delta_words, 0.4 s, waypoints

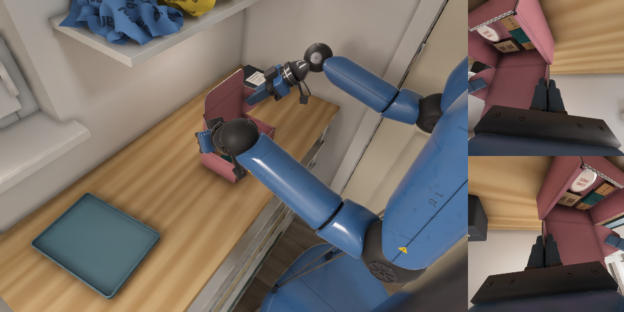R 84 548 744, -74 67 3, -4 -1 -100, 8. L -36 547 565, -32 67 67, -90 0 -43, 8. Base. Camera 674, 4 73 68, 100 -6 0

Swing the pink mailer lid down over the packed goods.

R right 29 up 5 away 21 ccw 21 open 29 L left 8 up 4 near 34 cw 22 open 29 B500500500
